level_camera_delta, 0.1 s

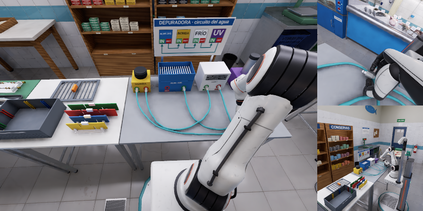R 502 671 337, 22 98 2, 13 -1 -99, 16, tips 24 40 155, 25 93 156, 8 61 105, -14 57 94, -30 56 85. Base. Head -2 52. Camera 688, 0 79 62, 100 0 0

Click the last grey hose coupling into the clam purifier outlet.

R501507501500500500499t500500499i500500500m500500500l500500500 B500500500 E500500
